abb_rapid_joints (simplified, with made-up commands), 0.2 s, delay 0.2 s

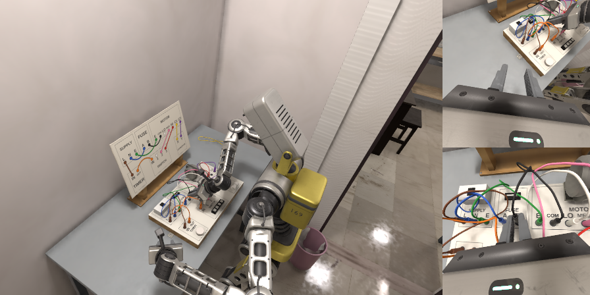R joints 87 2 -115 109 34 -80 112, 413 71 917, 68 14 -72, 21 -98 0, 11. L joints 92 119 -101 117 130 -56 -69, 309 397 1018, 48 -58 -66, -77 -64 0, 36. Torso joints 453. Base. Camera -46 828 1960, 31 -71 -63, -86 -49 12
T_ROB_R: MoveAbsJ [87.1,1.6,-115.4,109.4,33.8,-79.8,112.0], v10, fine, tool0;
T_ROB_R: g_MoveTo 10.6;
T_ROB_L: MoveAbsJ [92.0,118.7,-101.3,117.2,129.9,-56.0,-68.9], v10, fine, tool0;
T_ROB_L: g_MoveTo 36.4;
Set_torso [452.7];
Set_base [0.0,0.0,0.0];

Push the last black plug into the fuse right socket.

T_ROB_R: MoveAbsJ [86.0,1.1,-116.3,109.4,30.9,-80.8,114.2], v30, fine, tool0;
T_ROB_R: g_MoveTo 0.0;
